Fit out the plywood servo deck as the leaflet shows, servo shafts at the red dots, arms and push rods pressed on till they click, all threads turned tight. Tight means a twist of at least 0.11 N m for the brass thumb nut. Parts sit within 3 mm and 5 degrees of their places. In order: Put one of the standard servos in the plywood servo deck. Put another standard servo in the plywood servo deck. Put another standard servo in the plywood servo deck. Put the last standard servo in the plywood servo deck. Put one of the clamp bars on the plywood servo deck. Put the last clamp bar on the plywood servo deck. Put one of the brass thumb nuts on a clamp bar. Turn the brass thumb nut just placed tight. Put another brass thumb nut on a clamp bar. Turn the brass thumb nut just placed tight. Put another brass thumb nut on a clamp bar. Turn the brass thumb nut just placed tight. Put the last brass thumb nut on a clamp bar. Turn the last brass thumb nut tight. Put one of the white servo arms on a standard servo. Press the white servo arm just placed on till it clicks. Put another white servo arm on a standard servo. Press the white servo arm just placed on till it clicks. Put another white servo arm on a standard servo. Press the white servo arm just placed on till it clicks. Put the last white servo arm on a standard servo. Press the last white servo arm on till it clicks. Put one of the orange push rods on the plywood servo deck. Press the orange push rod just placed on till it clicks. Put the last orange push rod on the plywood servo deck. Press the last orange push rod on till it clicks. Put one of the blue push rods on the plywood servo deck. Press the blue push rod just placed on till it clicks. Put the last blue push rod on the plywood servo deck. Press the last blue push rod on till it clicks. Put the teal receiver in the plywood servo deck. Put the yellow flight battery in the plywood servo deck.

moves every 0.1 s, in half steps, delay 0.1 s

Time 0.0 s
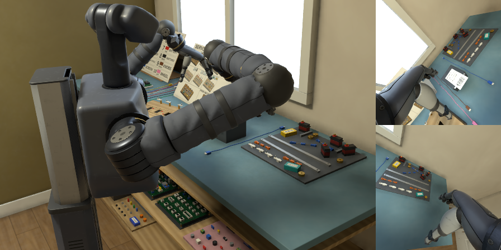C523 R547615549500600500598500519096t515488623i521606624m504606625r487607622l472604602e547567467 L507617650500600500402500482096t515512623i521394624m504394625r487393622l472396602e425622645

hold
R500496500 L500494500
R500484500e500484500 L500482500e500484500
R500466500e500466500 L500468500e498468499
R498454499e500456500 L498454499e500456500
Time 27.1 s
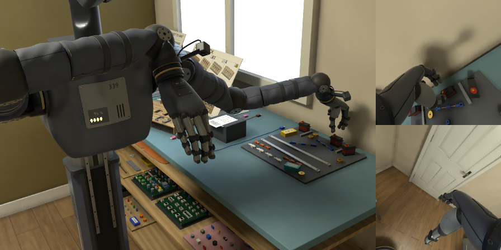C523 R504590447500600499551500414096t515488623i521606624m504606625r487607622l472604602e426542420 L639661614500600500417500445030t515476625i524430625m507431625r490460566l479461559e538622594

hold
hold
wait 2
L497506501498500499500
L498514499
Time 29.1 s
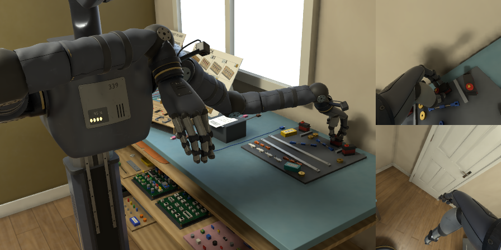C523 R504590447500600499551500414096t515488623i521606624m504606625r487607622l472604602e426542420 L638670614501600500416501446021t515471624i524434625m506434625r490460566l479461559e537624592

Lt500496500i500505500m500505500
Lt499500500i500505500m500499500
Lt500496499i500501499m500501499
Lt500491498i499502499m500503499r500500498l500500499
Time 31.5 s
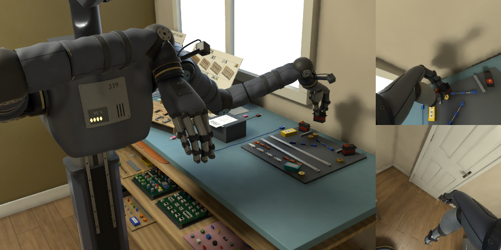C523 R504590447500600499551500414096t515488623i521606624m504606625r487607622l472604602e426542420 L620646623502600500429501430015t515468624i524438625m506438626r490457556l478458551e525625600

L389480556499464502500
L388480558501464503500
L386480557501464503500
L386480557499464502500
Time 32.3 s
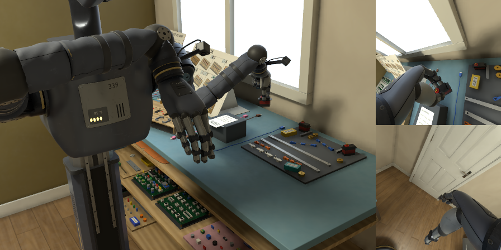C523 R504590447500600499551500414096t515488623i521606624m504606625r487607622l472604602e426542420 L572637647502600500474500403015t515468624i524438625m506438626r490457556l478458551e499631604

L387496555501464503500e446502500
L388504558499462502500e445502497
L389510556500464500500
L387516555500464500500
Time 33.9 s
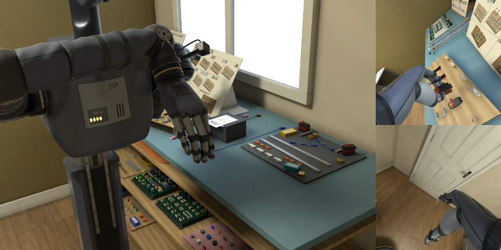C523 R503590447500600499551500414096t515488623i521606624m504606625r487607622l472604602e426542420 L478649694501600500570500429015t515469624i524438625m506438625r490457556l478458551e467626605

L485542510502494501500
L496540502
L500530500
L500522500
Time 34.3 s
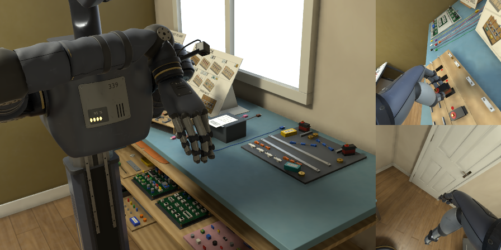C523 R503590447500600499551500414096t515488623i521606624m504606625r487607622l472604602e426542420 L473658697500600501575500434015t515469624i524438625m506438625r490457556l478458551e467627605

L500512500
hold
hold
hold
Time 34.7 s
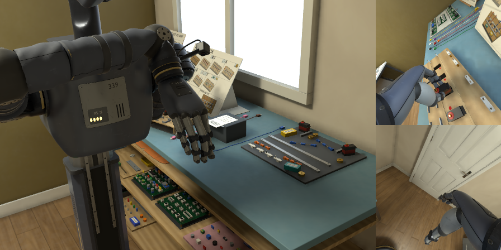C523 R503590447500600499551500414096t515488623i521606624m504606625r487607622l472604602e426542420 L473661697500600501575500433015t515469624i524438625m506438625r490457556l478458551e467628604

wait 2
L500502500
L500506500497502501500
L500510500
L500512500
L500516500
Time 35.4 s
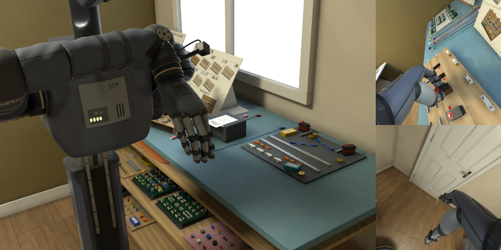C523 R503590447500600499551500414096t515488623i521606624m504606625r487607622l472604602e426542420 L473662697500600500574500433015t515469624i524438625m506438625r490457556l478458551e468628604

L500522500t502488497
L500526500
L500526500
L500518500
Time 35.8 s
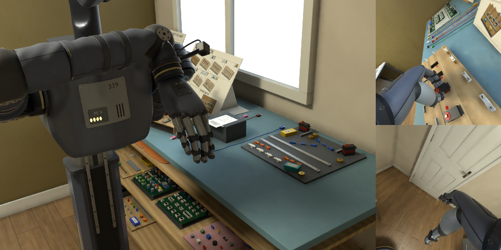C523 R503590447500600499551500414096t515488623i521606624m504606625r487607622l472604602e426542420 L473667697500600500574500433015t516469625i524438625m506438625r490457556l478458551e468629603

L500510500
hold
hold
hold
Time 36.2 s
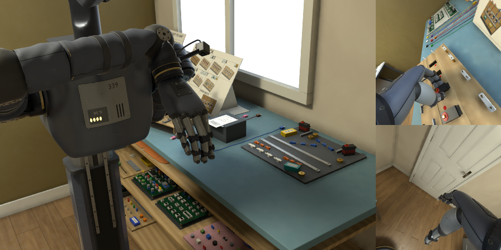C523 R503590447500600500551500414096t515488623i521606624m504606625r487607622l472604602e426542420 L473669697500600500574500433015t516469625i524438625m506438625r490457556l478458551e469629603

hold
hold
L500506500t501494498i499503499m500503499
Lt500501500i500501500m500501500
Lt500502500i500498500m500498500
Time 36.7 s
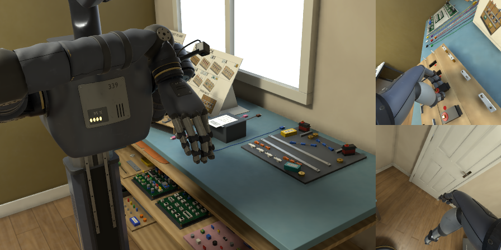C523 R503590447500600500551500414096t515488623i521606624m504606625r487607622l472604602e426542420 L473669697500600500574500433016t516469624i524438625m506438625r490457556l478458551e469629603

Lt500503500i500497500m500497500
Lt500504500i500496500m500496500
Lt500508500i500494500m500494500r500501502l500501501
Lt500509500r500504503l501502505
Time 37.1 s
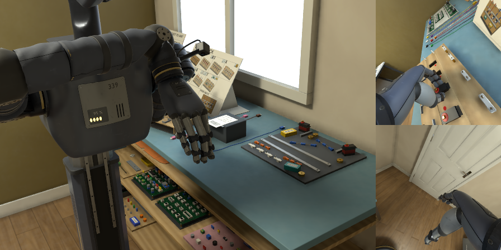C523 R503590447500600499551500414096t515488623i521606624m504606625r487607622l472604602e426542420 L473669697500600500574500433020t515470624i524434625m506434625r490457556l478458551e469629603

Lt500509500i500495500m500496500r500501505l500501503
Lr500501503l501502504
Lt499505501r500499505l501502503
Lt500503501i500498501r500501506l501501505
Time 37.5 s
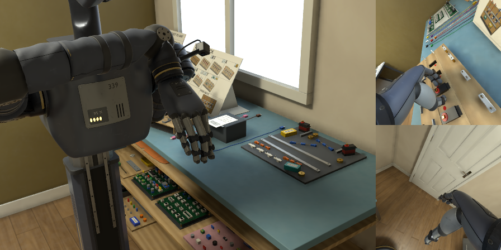C523 R503590447500600499551500414096t515488623i521606624m504606625r487607622l472604602e426542420 L473669697500600500574500433032t515478624i524430625m506430625r490459560l478460555e469629603

Lt500496500i500501500m500501500r500501504l500500503
Lt500491498i499504499m500504499r499500500l500499499
Lt501488498i499506499m500505499r500500497l501500497
Lm500504499l501499497
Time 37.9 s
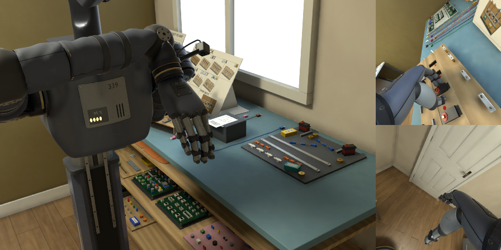C523 R503590447500600499551500414096t515488623i521606624m504606625r487607622l472604602e426542420 L473669697500600500574500433027t515474623i523431625m506432625r490460564l479461558e469629603

L498500499r500500497l501499498
L499494497t499508502i501497501m500496501r500500502l500500502
L500478500t499510502r500499503l500500502
L503462502r500500504
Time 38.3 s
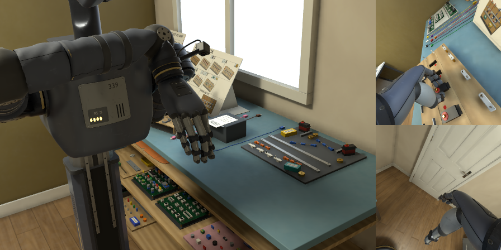C523 R503590447500600499551500414096t515488623i521606624m504606625r487607622l472604602e426542420 L473669697500600500574500433020t516469623i523434625m506434624r490460562l479460556e468630603

L504470500t500503500i500499500l500500502
hold
Lt500499500
L500500500t500499500
L500494500
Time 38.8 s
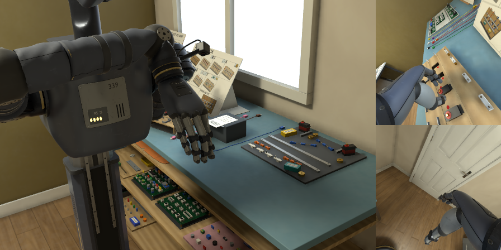C523 R503590447500600499551500414096t515488623i521606624m504606625r487607622l472604602e426542420 L474663697500600500574500433031t515477624i524430625m506431625r490460566l479461559e468628604

L500488500
L507478500
L517468499500502500500
L539458498500506500500
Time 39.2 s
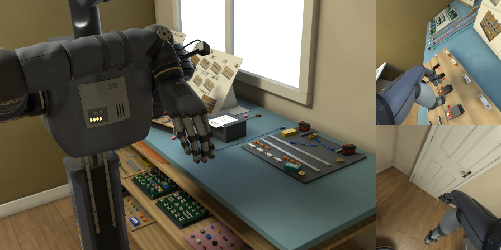C523 R503590447500600499551500414096t515488623i521606624m504606625r487607622l472604602e426542420 L475660697500600500574500433031t515476624i524430625m506431625r490460566l479461559e468628604

L559456496500508500500
L583460494500510500500
L601468491500512500500
L611472490500514500500
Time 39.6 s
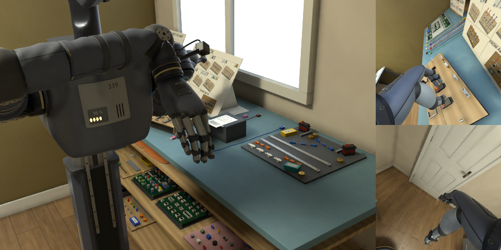C523 R503590447500600499551500414096t515488623i521606624m504606625r487607622l472604602e426542420 L489651696500600500569500428031t515476624i524430625m506431625r490460566l479461559e472626607

L613472491500514500500
L613472491500514500500
L611472490498514499500
L601474491498514499500
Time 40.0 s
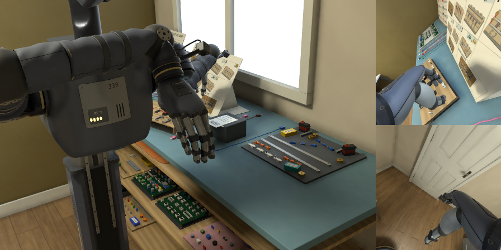C523 R503590447500600499551500414096t515488623i521606624m504606625r487607622l472604602e426542420 L513645694500600500561500421031t515476624i524430625m506431625r490460566l479461559e483624611

L589478493500512500500
L566484496500508500500
L543490495500506500500
L520494498
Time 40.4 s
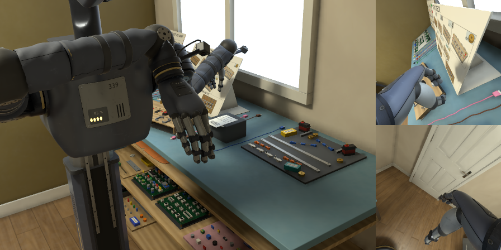C523 R504590447500600499551500414096t515488623i521606624m504606625r487607622l472604602e426542420 L530641693499600500555500417031t515476624i524430625m506431625r490460566l479461559e494621614

hold
hold
L500500500
hold
B505500500
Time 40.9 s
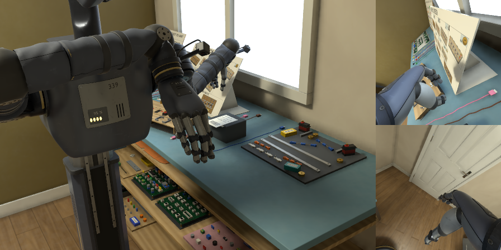C523 R503590447500600499551500414096t515488623i521606624m504606625r487607622l472604602e426542420 L532641692500600500554500416031t515476624i524430625m506431625r490460566l479461559e496620614

B516500501
B530500502
B542500503
B551500504
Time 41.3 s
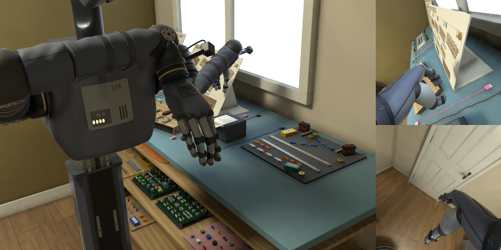C523 R508589441500600499551499414096t515488623i521606624m504606625r487607622l472604602e430542414 L536641686500600499555500416031t515476624i524430625m506431625r490460566l479461559e499620608

B558500504
B563500505
B563500505
B560500505
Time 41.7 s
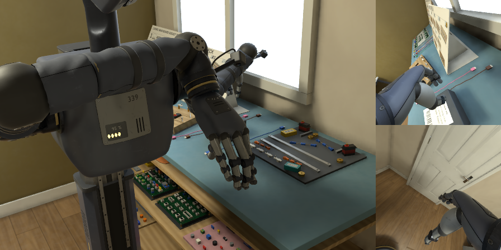C523 R522590419500600499552500415096t515488623i521606624m504606625r487607622l472604602e443542393 L547641665500600500556500417031t515476624i524430625m506431625r490460566l479461559e510620588

B555500504
B547500504
B536500503
B523500501
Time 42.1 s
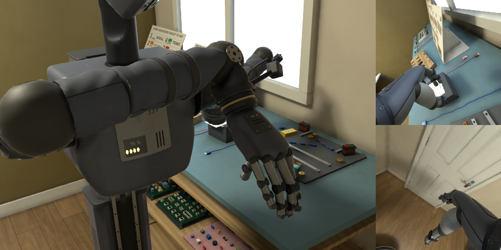C523 R535590400499600500553500415096t515488623i521606624m504606625r487607622l472604602e457542373 L557640646499600500557501418031t515476624i524430625m506431625r490460566l479461559e522620569

hold
hold
hold
hold
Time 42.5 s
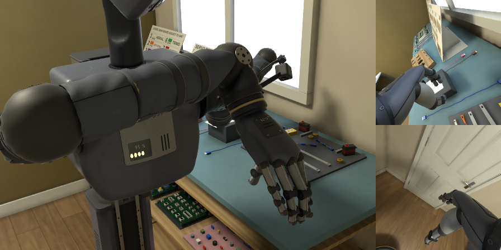C523 R537590397500600499553500415096t515488623i521606624m504606625r487607622l472604602e460542368 L558641644500600500557500418031t515476624i524430625m506431625r490460566l479461559e524620564

hold
hold
hold
hold
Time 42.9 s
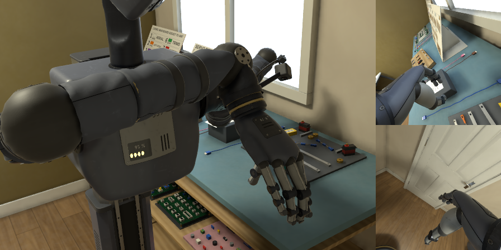C523 R537590397500600500553500415096t515488623i521606624m504606625r487607622l472604602e460542368 L559641643499600500557500418031t515476624i524430625m506431625r490460566l479461559e525620564

L512502496500502500500
L530502485500504500500
L553506471500508500500
L572510459500510500500
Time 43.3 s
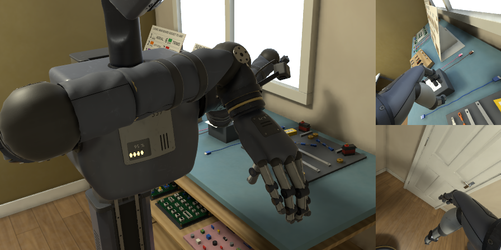C523 R537590397500600499553500415096t515488623i521606624m504606625r487607622l472604602e460542368 L563641642500600500555500416031t515476624i524430625m506431625r490460566l479461559e526620564

L589516449500512500500
L602520443498514499500
L607520439498516499500
L607520439500516500500
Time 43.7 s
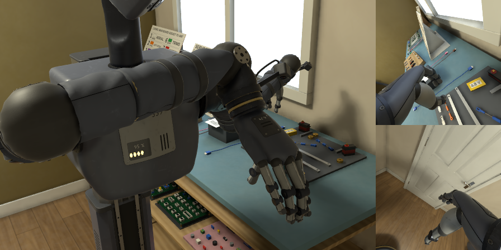C523 R537590397500600499553500415096t515488623i521606624m504606625r487607622l472604602e460542368 L583645630500600500547500412031t515476624i524430625m506431625r490460566l479461559e534624560

L606520438500516500500
L606522438500516500500
L607522439499516497500e555496479
L607522439498516499500
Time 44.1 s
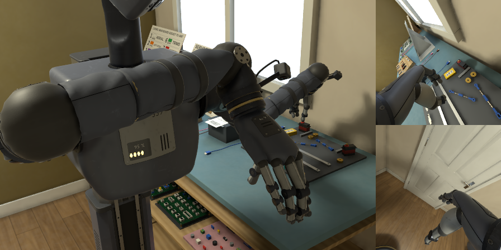C523 R537590397500600499553500415096t515488623i521606624m504606625r487607622l472604602e460542368 L606650617499600500536500407031t515476624i524430625m506431625r490460566l479461559e547625555

L606520438498516499500
L605520439500514500500
L601524442501514498500
L592526446499514497500
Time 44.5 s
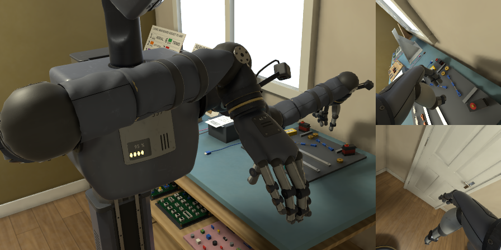C523 R537590397500600499553500415096t515488623i521606624m504606625r487607622l472604602e460542368 L629654604499600500525500403031t515476624i524430625m506431625r490460566l479461559e560623550

L571528456498512499500
L551528470498508499500
L529524483
L511518493
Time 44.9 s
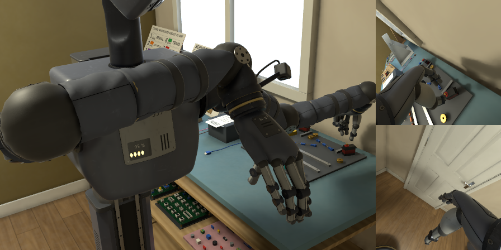C523 R537590397500600499553500415096t515488623i521606624m504606625r487607622l472604602e460542368 L643660596499600500518500402031t515476624i524430625m506431625r490460566l479461559e571619544

L501510498
hold
L500500500
hold
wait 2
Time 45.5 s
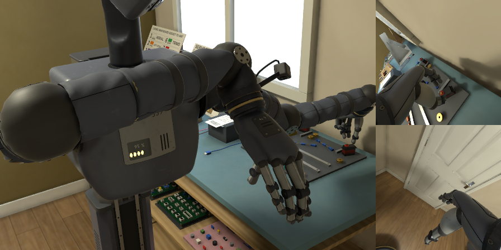C523 R537590397500600499553500415096t515488623i521606624m504606625r487607622l472604602e460542368 L644662595500600499518499402031t515476624i524430625m506431625r490460566l479461559e572619542

L498506499
L499512497502502501500
L498522496
L499526497
L499524497501500498500
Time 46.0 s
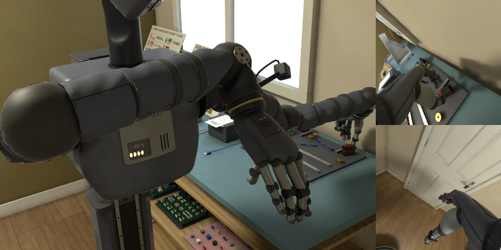C523 R537590397500600499553500415096t515488623i521606624m504606625r487607622l472604602e460542368 L644665595499600500517500401031t515476624i524430625m506431625r490460566l479461559e572620542

L501518498
L500512500
L500506500
hold
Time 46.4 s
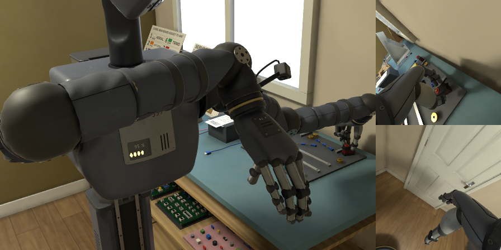C523 R537590397500600499553500415096t515488623i521606624m504606625r487607622l472604602e460542368 L644669594500600501517501402031t515476624i524430625m506431625r490460566l479461559e571621541

hold
hold
Lt500495500i500505500m500505500
hold
Lt500495500i500505500
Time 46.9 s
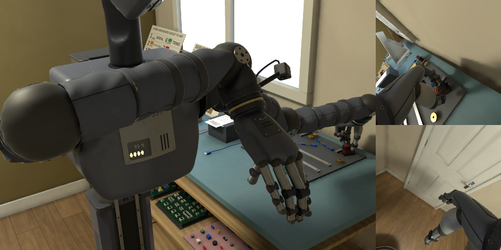C523 R537590397500600499553500415096t515488623i521606624m504606625r487607622l472604602e460542368 L644670594500600501517501401026t515474624i524433625m506433625r490460566l479461559e571621541

Lt500496500i500505500m500505500
Lt500496500i500505500m500505500
Lt500496500i500505500m500505500
Lt500499500i500501500m500501500
